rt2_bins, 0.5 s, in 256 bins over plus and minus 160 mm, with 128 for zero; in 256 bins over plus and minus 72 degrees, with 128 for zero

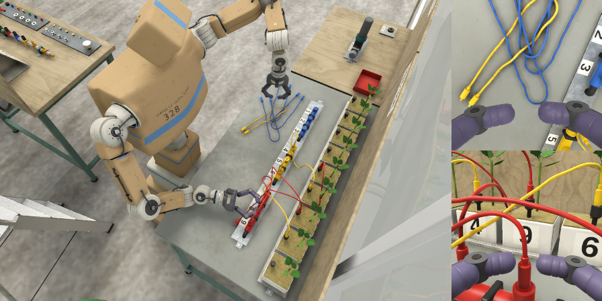R 525 -115 931, 94 34 -2, 34 -94 0, 16, tips 0 -17 131, 0 15 130. L 358 333 1035, 6 0 -100, 94 35 6, 18, tips 0 17 130, 0 -17 130. Base. Camera 641 -568 2083, -27 45 -85, 86 52 0

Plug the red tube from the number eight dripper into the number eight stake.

0 63 83 149 119 151 147 218 128 129 128 128 126 128 128 128 128 128 128 128 219 128 128 128 128 128 128 128 128 128
